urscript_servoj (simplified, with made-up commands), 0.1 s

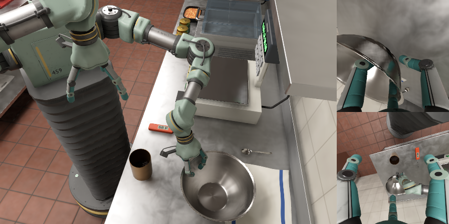R joints 123 9 -84 94 -98 121 138, 382 33 458, 0 0 -100, 0 100 0, 142, tips 0 -82 147, 71 41 147, -71 41 147. L joints 80 41 -100 97 -144 79 -128, 585 243 81, 35 6 -93, -92 -16 -36, 32, tips 0 24 146, 21 -12 147, -21 -12 147. Torso joints 498. Camera 896 -75 912, -55 36 -76, 55 84 0
right: servoj([2.1445, 0.1497, -1.4691, 1.6340, -1.7095, 2.1055, 2.4035])
right: rq_move(0)
right: set_thumb([0.000, -0.082, 0.147])
right: set_index([0.071, 0.041, 0.147])
right: set_middle([-0.071, 0.041, 0.147])
left: servoj([1.3896, 0.7213, -1.7465, 1.6877, -2.5115, 1.3872, -2.2346])
left: rq_move(197)
left: set_thumb([0.000, 0.024, 0.146])
left: set_index([0.021, -0.012, 0.147])
left: set_middle([-0.021, -0.012, 0.147])
set_torso([0.498])

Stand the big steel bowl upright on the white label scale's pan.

left: rq_move(211)
left: set_thumb([0.000, 0.020, 0.146])
left: set_index([0.016, -0.010, 0.147])
left: set_middle([-0.017, -0.010, 0.147])
